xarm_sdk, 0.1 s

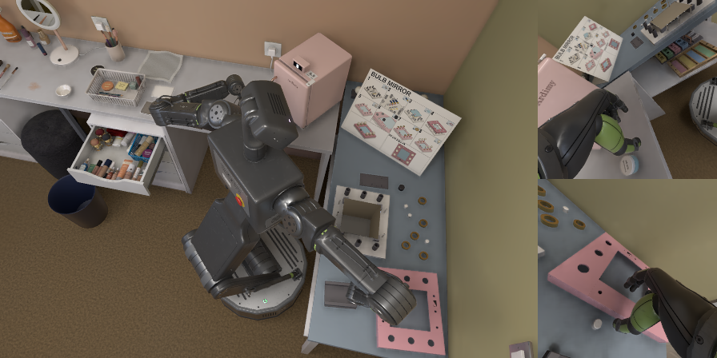R 215 -526 39, 10 -8 -99, 76 -64 13, 63, tips 15 8 125, 24 86 125, 6 87 125, -10 40 66, -21 39 60. L 253 339 138, -1 0 -100, -78 63 0, 37, tips 15 -12 124, 15 -82 125, 6 -44 74, -9 -41 66, -21 -39 60. Base. Camera -281 -530 1441, 27 41 -87, 84 -55 0
right.set_servo_cartesian([215.4, -525.8, 39.1, 172.3, -0.1, 50.1])
right.set_gripper_position(560)
right.move_thumb(15.1, 7.9, 124.5)
right.move_index(23.6, 85.8, 125.5)
right.move_middle(6.2, 86.5, 125.3)
right.move_ring(-9.7, 40.2, 66.2)
right.move_little(-21.1, 39.1, 60.0)
left.set_servo_cartesian([253.1, 338.6, 137.6, 179.8, -0.3, -129.1])
left.set_gripper_position(324)
left.move_thumb(15.0, -11.6, 124.2)
left.move_index(14.7, -82.3, 125.0)
left.move_middle(6.1, -43.9, 74.1)
left.move_ring(-9.5, -40.5, 66.1)
left.move_little(-21.1, -38.6, 59.5)
base.move(0.0, 0.0, 0.0)

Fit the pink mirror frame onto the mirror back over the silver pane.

right.set_servo_cartesian([215.5, -525.4, 24.3, 172.3, -0.2, 50.4])
right.set_gripper_position(558)
right.move_thumb(15.1, 7.6, 124.5)
right.move_index(23.6, 85.6, 125.5)
right.move_middle(6.3, 87.0, 125.3)
right.move_little(-20.6, 39.2, 59.5)
left.set_servo_cartesian([253.1, 338.4, 137.7, 179.8, -0.3, -129.1])
left.move_thumb(14.8, -11.6, 124.1)
left.move_middle(6.1, -44.0, 74.1)
left.move_ring(-9.5, -40.6, 66.2)
left.move_little(-20.9, -38.5, 59.5)
base.move(0.0, 0.1, 0.0)
